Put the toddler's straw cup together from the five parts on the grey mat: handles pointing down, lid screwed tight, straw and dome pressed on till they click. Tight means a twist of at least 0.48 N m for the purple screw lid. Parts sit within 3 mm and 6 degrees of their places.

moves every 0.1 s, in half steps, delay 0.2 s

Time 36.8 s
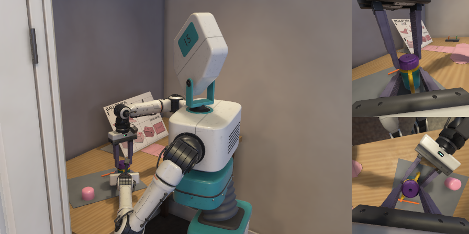C518 R442695654499600500421499438059e503632698 L442706657483530594598500518057e467687520

R500500500500566498500
R500500500500590498500
R500500502500604500500
R502500502500612500500
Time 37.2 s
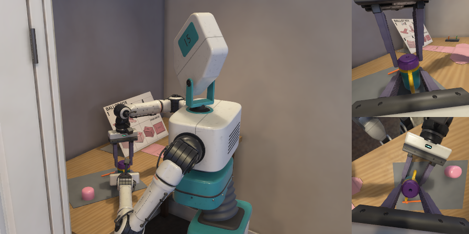C518 R442695654500600500402500480059e503633698 L442706657483530594598500518057e467687520

R502500502500614500500e500500500
R500500500500614500500
R500500500500614498500
R500500500500614498500
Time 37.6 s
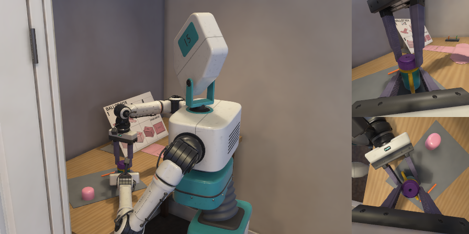C518 R442695654499600500421499561059e504633698 L442706657483530594598500518057e467687520

R502500500500614500500
R502500500500614500500
R500500500500614498500
R500500500500614498500
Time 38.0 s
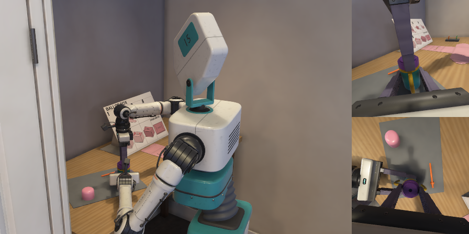C518 R443695654499600500495500600059e504635697 L442706657483531594598500517057e467687520

R500500500500614500500
R500500502500612500500
R502500502500612500500
R500500500500614498500
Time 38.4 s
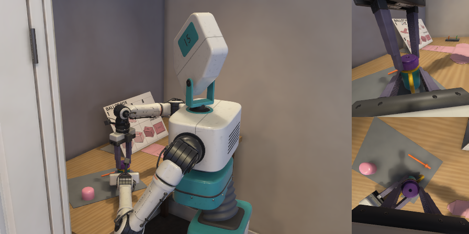C518 R442696654500600500572500569059e503638697 L442706657483531594598500518057e467687520

R500500500500610498500
R500500500500600500512
R502500500500576500500
R502500502500550500500
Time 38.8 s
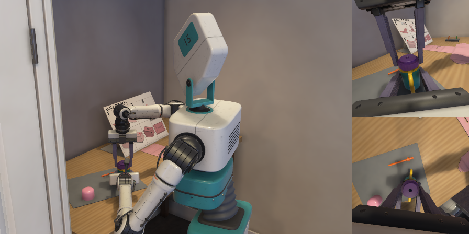C518 R442696654500600500600500495059e503640696 L442706657483530594598500517057e467687520

R500500502500526498500
hold
hold
hold
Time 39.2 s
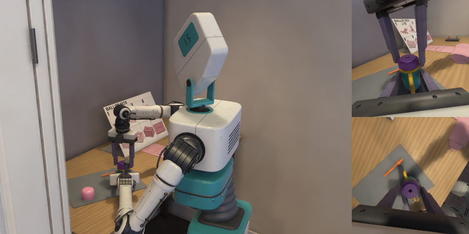C518 R442696654501600500596500471071e503641696 L442706657483530594598500518057e468687520

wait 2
R500500498500480502500
R500500498500456502500
R500500500498430500500
R500500500498406500500
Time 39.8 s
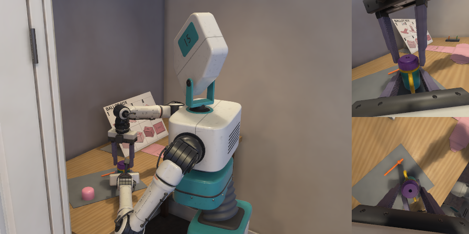C518 R442696654500600500598500482071e504640696 L442706657483530594598500518057e468687520

R500500500500394500500
R500500498500390500500
R500500498500390500500
R500500500500390500500
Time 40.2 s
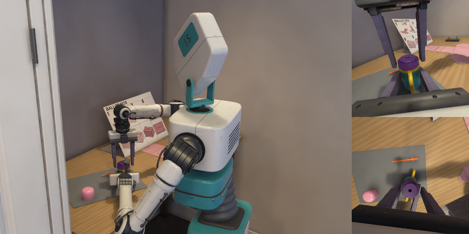C518 R443696654500600500586500551071e503638696 L442706657483530594598500518057e468687520

R500500502498390500500
R500500500498390500500
R500500500500390502500
R500498500500388502500
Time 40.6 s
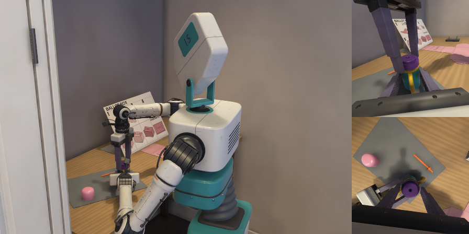C518 R443696654501600500510500600071e503636697 L442706657483530594598500518057e468687520

R500500500500390500500
R500500500500390500500
R500500500500390500500
R500500502500390500500
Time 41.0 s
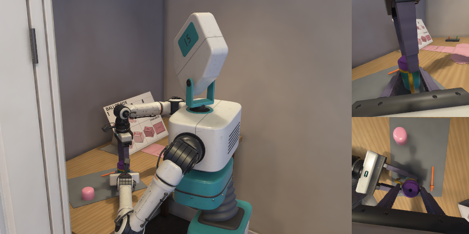C518 R443696654500600500440500580071e503634697 L442706657483530594598500518057e468687520

R500500500500390498500
R500500500500390498500
R500500500498390500500
R500500500498396500500
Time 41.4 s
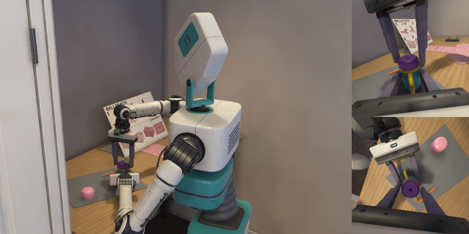C518 R443696654500600501400500509071e503633697 L442706657483530594598500518057e468687520

R500500500500420500500
R500500500500446500460
R500500500500472500460
R500500500500492500460
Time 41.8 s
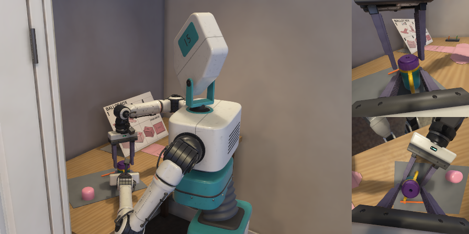C518 R443696654500600500417500444071e503632698 L442706657483530594598500518057e468687520

R500500500500500500460
R500500502500502500490
R500500502500500500490
R500500502500504500490
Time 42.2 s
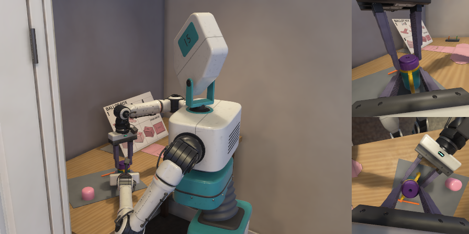C518 R443696654500600500422500437059e503632698 L442706657483530594598500518057e468687520

R500500500502518500500
R500500500502536500500
R500500500500564500500
R500500500500590500500
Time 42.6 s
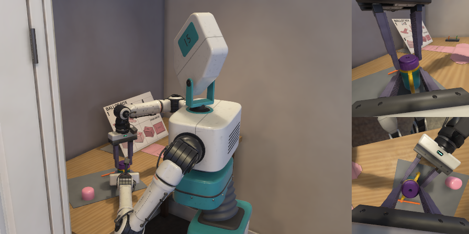C518 R442696654500600500416500445059e503632698 L442706657483530594598500518057e468687520

R500500502500606500500
R500500500500612500500
R502500500500614500500e500500500
R502500500500614498500
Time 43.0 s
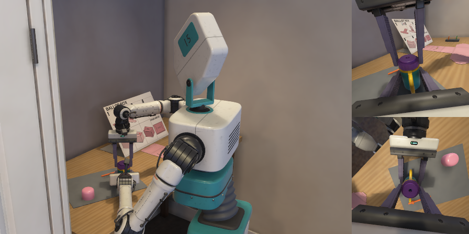C518 R442696654500600500402500522059e503634697 L442706657483530594598500518057e467687520

R502500500500612498500
R500500500500612498500
R502500500500614498500
R502500500500614498500
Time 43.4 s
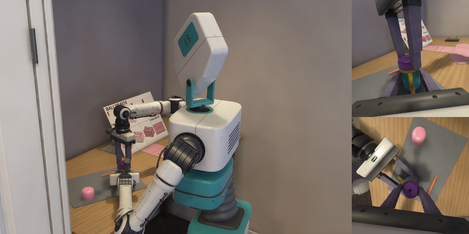C518 R442696654500600500453500588059e503634697 L442706657483530594598500517057e467687520

R502500500500614498500
R500500498500614498500
R500500498500614498500
R502500498500614500500
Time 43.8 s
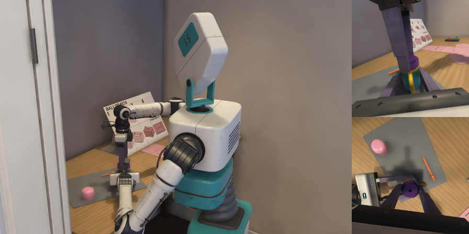C518 R442696654500600500527500596059e503637697 L442706657483531594598500517057e467687520

R502500500500614500500
R500500500498612500500
R500500500498608498500
R500500498500600498500
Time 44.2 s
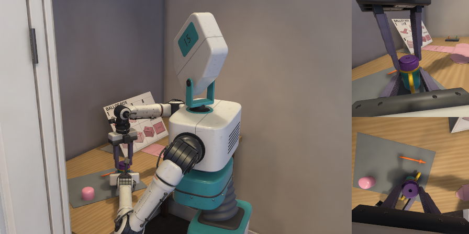C518 R442696654499600500591501543059e504639697 L442706657483530594598500517057e467687520

R500500498500578500500
R500500500498552500500
R500500500498530500500
hold
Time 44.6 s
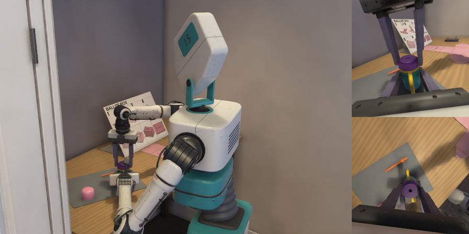C518 R443696653499600500598501480059e504641696 L442706657485530594599500516057e465685519

R500500502
hold
R500500502500508500516
hold
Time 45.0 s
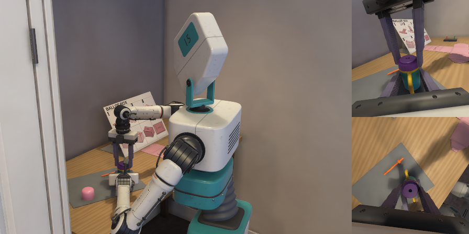C518 R443696653500600499597500475058e504641696 L442706657486530594599500515057e465685519

hold
hold
R500498498
R500490500
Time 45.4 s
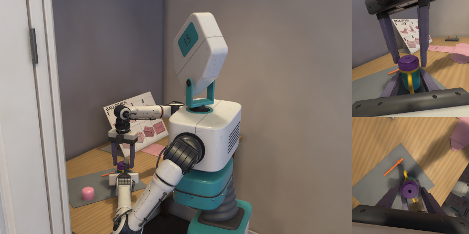C518 R442696654500600499596500472074e504641696 L442706657483530594598500518057e468687520

R499482506497504504500
R502484521492514511500
R503494539482526519465
R503514562470540531500
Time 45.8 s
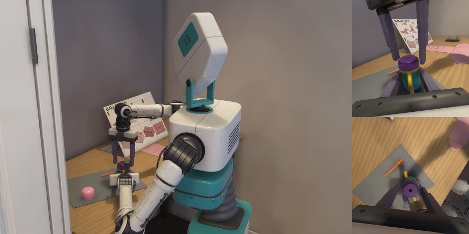C518 R443693657494600495593504464074e507640699 L442706657483530594598500518057e468687520

R503530580459552537460
R506540591450556538460
R504544588448554537476
R498540575454546530500
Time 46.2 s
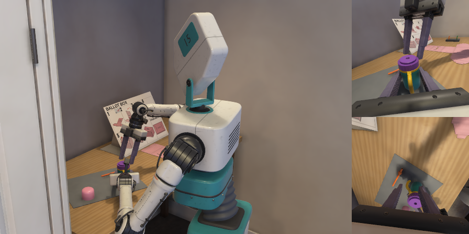C518 R444699672466591475574509434035e538645711 L442706657483530594598500518057e468687520

R493536558461534523500
R490530533477520514500
R490522512491510506500
R493512503496504501500
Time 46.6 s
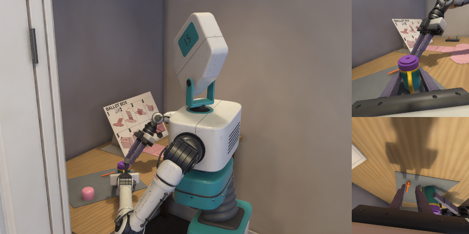C518 R443707684444574463553499415031e555646712 L442706657483530594598500518057e468687520

R498506500
hold
hold
hold
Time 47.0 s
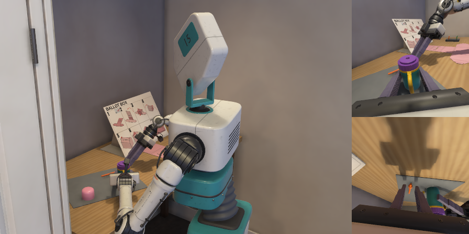C518 R442708685442573463552497415031e555647711 L442706657483530594598500518057e468687520

hold
R494506497502500502500
R489512492502498502500e490502500
R484522487502498500500
R480524486502498502500
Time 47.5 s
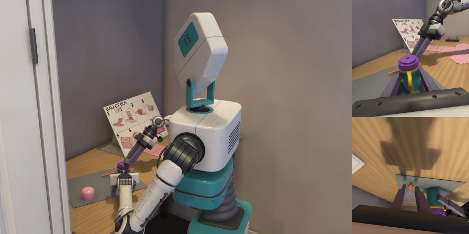C518 R441710684442573463552498415031e554647711 L442706657483530594598500518057e468687520

R482524487502498502500
R487520492502498500469
R491512494
R494508497
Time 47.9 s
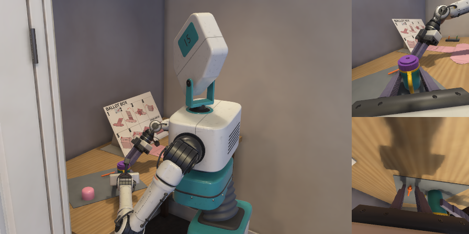C518 R437715681442572463554500416031e550651710 L442706657483530594598500518057e468687520

hold
hold
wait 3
R500490500
R500476498
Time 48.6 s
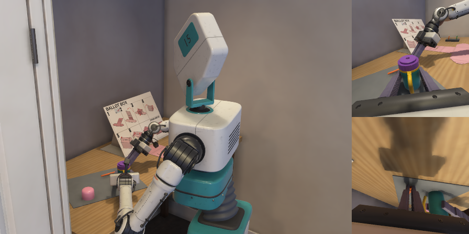C518 R436715681442572463554500416007e549652710 L442706657483530594598500518057e468687520

R498452498506494503500
R501432496511486508500
R502416490522472514500
R503408482531458520500
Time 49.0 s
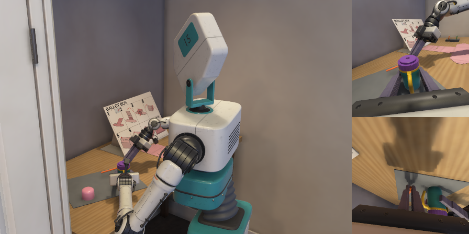C518 R436706680442573463558505419007e550648711 L442706657483530594598500518057e468687520

R506410479540446526500
R506414477545438531500
R507422475547436531500
R505430474547436531500
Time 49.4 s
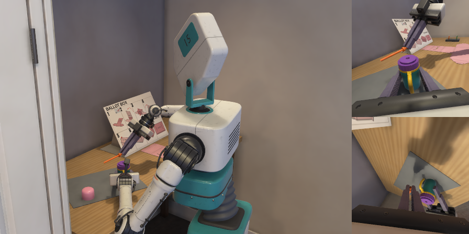C518 R438684675443573462581543459007e550642713 L442706657483530594598500518057e468687520

R505438474547436533500
R505444474545436533500
R505454474545436533500
R507460473547436533500
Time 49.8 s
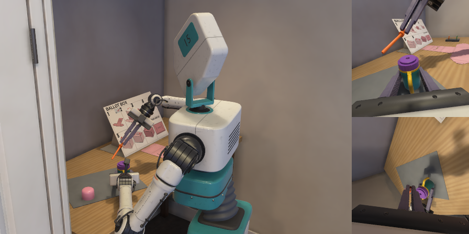C518 R439672670443573461576565511007e548639714 L442706657483530594598500518057e468687520

R507466475547436533500
R507470475546436535500
R505476474544436535500
R505480474544436535500
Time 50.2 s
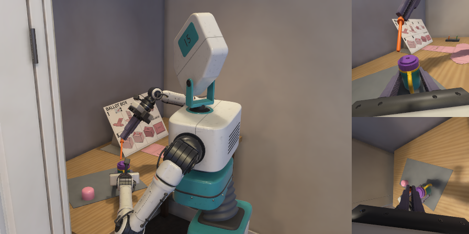C518 R440664665444573460539566564007e546638714 L442706657483530594598500518057e468687520

R507484475544436535500
R506486477546436535500
R507488475546436535500
R507492475542438534500
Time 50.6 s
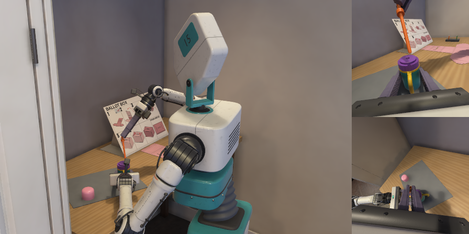C518 R441660659445573458486541590007e543638714 L442706657483530594598500518057e468687520

R504500478537446529500
R503508482530456524500e496498499
R502510488521470516500
R503510494510484510500
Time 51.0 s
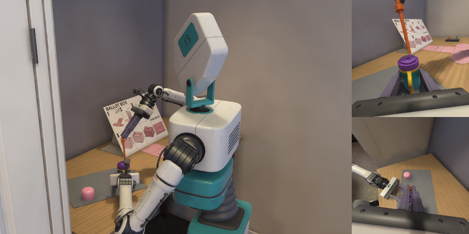C518 R442660654447573457444507582007e542638713 L442706657483530594598500518057e468687520

R502508498503494505500
hold
hold
hold
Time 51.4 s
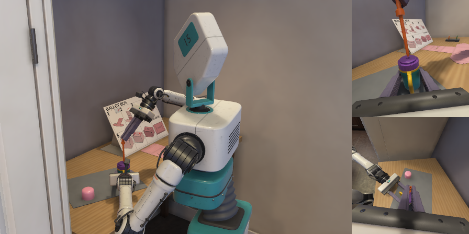C518 R443662654446572457438500578007e543639713 L442706657483530594598500518057e468687520

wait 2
R500500500502498500500
R500502500
R498506502500500502500
R500508502500500502500
R500510500
R500512500
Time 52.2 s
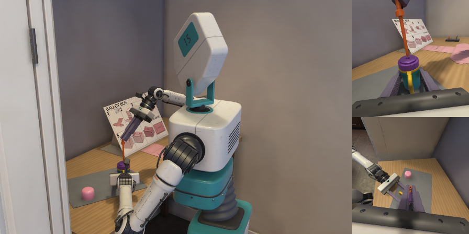C518 R443663654446572457437499578007e543639713 L442706657483530594598500518057e468687520

R500512500
R500510500
R500506500
hold
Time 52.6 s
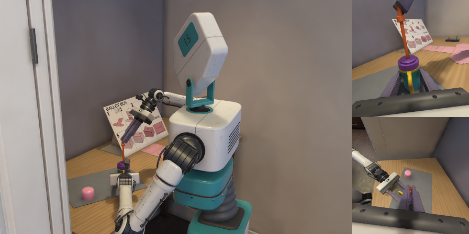C518 R443665654446572457437499578007e544640713 L442706657483530594598500518057e468687520

R500502500
hold
hold
hold
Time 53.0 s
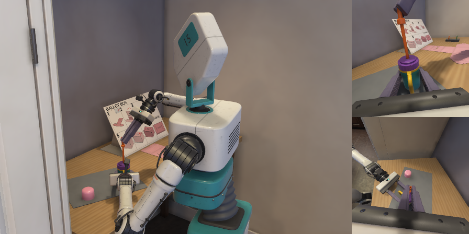C518 R443666654446572457437499578007e544640713 L442706657483530594598500518057e468687520

R500508500
R500520500500498502500
R500538500
R500550500
R502558500
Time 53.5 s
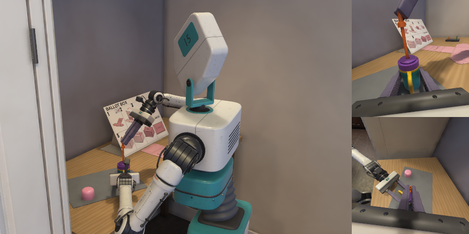C518 R443670654446572456436499577007e545641713 L442706657483530594598500518057e468687520

R502560500
R500552500
R500540500
R500530500500500502500
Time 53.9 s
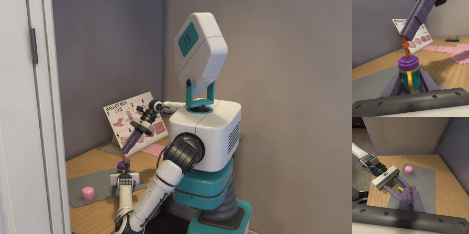C518 R443681654446572456436499577007e548645712 L442706657483530594598500518057e468687520

R500524500
R502518500
R502522502
R502520502
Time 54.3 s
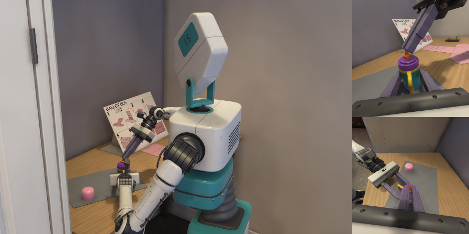C518 R443686654444570456436498577007e550646712 L442706657483530594598500518057e468687520

R502516500
R502508500
R502502500
R502496500
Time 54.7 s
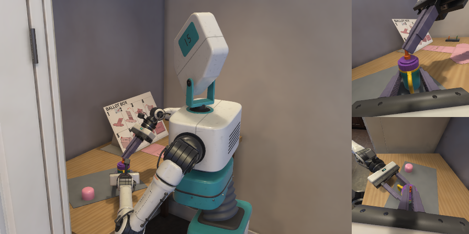C518 R443686654444570455436498577007e550646712 L442706657483530594598500518057e468687520

R502490500
R500490500
hold
R500496500498500500500
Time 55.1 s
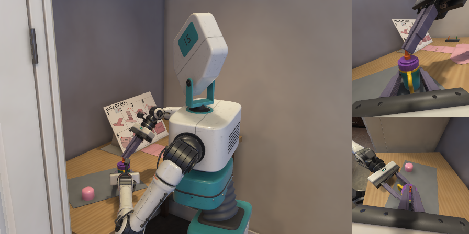C518 R443686654445571456436498577007e549646712 L442705657483529594598500518057e468687520

hold
hold
R500496500500500500525
hold
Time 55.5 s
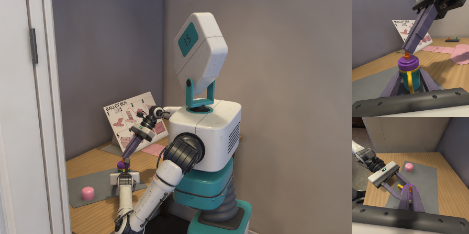C518 R443686654445571456436499577007e549646712 L442705657483529594598500518057e468687520

hold
hold
hold
hold
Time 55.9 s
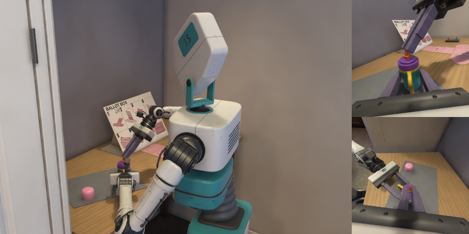C518 R443685654445571456436499577031e549645712 L442706657483530594598500518057e468687520

hold
R504494503
R503484505500498500500
R492482499502490498500
R476490489505482497500
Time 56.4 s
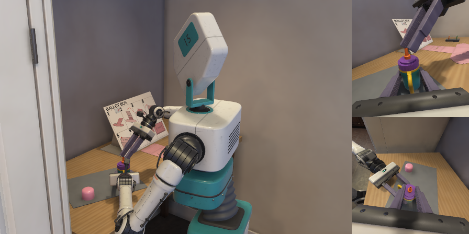C518 R443684654445571456436499577032e549645712 L442706657483530594598500518057e468687520

R450510472505470495500
R431528457507460495536
R421540445507456495500
R420546440507454497500
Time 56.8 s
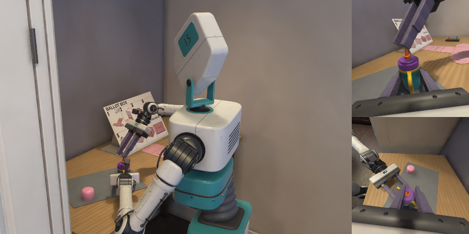C518 R435684650456574449423499564032e531650707 L442706657483530594598500518057e468687520

R424550439504454499500
R428550440502458498500
R438548442502464498500
R447546443502470500500
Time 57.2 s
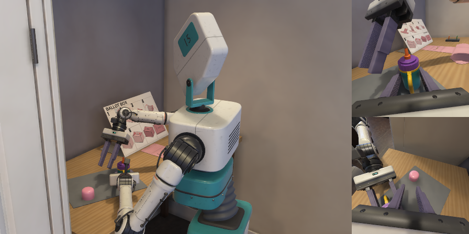C518 R418694637478576439406500534060e503652690 L442706657483530594598500518057e468687520

R465536457502480500500
R480528474502490500500
R490516490
hold
